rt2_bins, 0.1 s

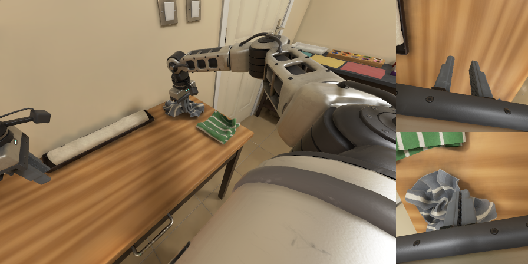R 524 -377 868, -1 -10 -99, -12 99 -10, 3. L 491 116 932, -1 0 -100, -100 7 1, 26. Base. Head -43 46. Camera 99 -55 1257, 51 -48 -72, -68 -73 0

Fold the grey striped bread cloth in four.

0 129 128 132 128 128 127 250 128 128 128 128 128 128 194 128 128 128 128 128
